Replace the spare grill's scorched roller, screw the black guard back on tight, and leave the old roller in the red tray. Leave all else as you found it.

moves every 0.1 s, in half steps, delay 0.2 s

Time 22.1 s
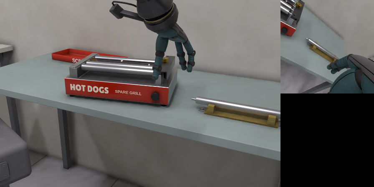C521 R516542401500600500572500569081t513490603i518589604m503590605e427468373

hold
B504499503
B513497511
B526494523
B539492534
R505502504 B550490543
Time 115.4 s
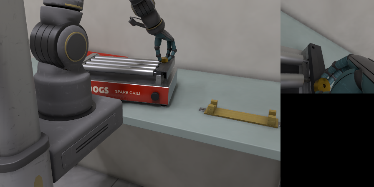C521 R520561507498600501587501550021t513523604i519556605m503557605e466470434

R502500499497630500500t502518494i498487496m500493498
R502500499497632500500t503517495i498488496m500494498
R500502497498632501500t503515496i499490497
R499502496498622501500t504513497i499491498m501495499
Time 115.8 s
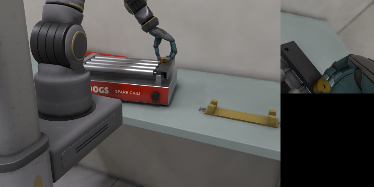C521 R520561507499600501598501479022t511522604i518556605m503556605e465474446

R498500497500598500500i499492498
R499500498497568500500t504512497m500496499
R499502498498536501500
Rt504511497i499492498
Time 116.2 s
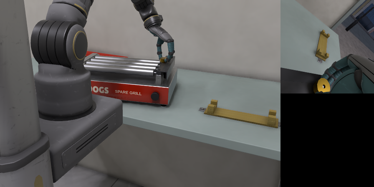C521 R520561507500600501562501422022t512522604i518556605m504557605e468485459

hold
R497500500500500500500t504512497
Rt505514496i499490497m500495498
Rt505515496
Rt503509498i499494498m500497499
R499500498500500500500t500501500i500499500m500499500
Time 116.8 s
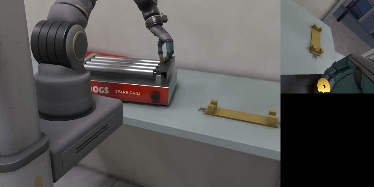C521 R520561507500600500553500415022t512522604i518556605m503557605e469488462

R499500498500502500500t500499500i500501500m500501500
Rt500498500i500501500m500501500
R499496498t500498500i500502500m500502500
R499486498t501497500i500503500m500503500
R498468497t501493500i499508500m500507500
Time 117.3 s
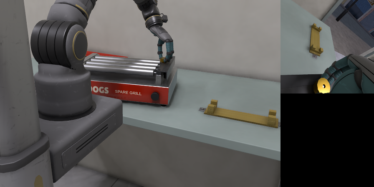C521 R520561507500600500552500414026t511520604i518558605m503558605e469488462

R499446496t501489500i499514499m500511500
R497432490i499512500
R491428472i500506500
R480430450
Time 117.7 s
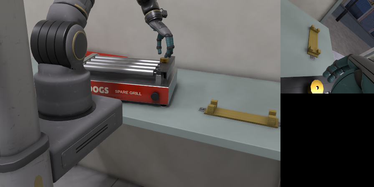C521 R520555506500600500552500415043t512512604i518568605m503567605e469487461

R469436429i500499500
R466446425i500499500
R473460438
R483474458
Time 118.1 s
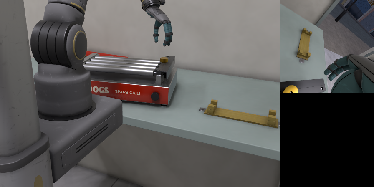C521 R516543498500600501552500415050t512508604i518571605m503570605e465479452

R492488479
hold
hold
hold
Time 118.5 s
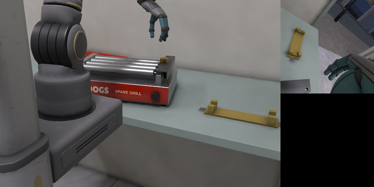C521 R513539490500600501552500415050t512508604i518571605m503570605e462473443

hold
hold
hold
hold
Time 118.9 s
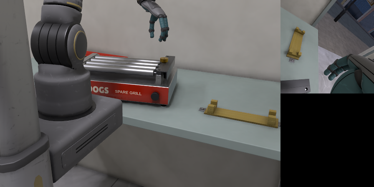C521 R512539490500600500552500415050t512508604i518571605m503570605e462473443

hold
hold
hold
hold
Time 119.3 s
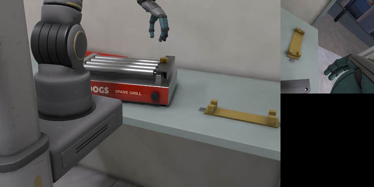C521 R512539490500600500552500415050t512508604i518571605m503570605e462473443

done
